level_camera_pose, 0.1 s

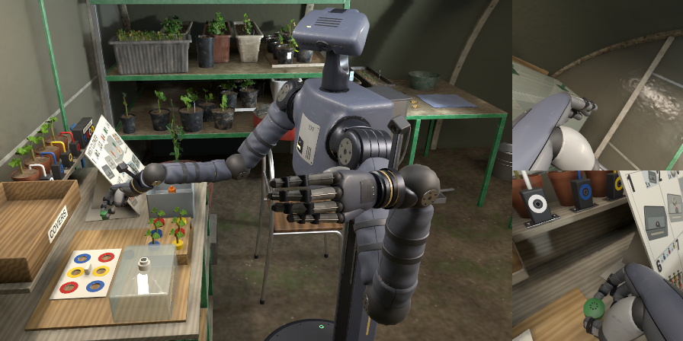R -496 739 1218, -50 76 -41, -63 0 77, 12, tips 16 29 124, 15 69 125, 6 45 63, -10 42 56, -22 42 51. L 47 298 577, -96 13 23, 27 36 89, 96, tips 15 12 123, 21 -106 124, 4 -106 125, -13 -107 122, -28 -104 102. Base. Camera 828, 0 43 90, 100 0 0
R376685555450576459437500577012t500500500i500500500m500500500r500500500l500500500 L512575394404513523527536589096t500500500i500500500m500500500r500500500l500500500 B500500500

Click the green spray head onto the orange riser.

R384678564452577457434500575000t504538481i508459479l501500500
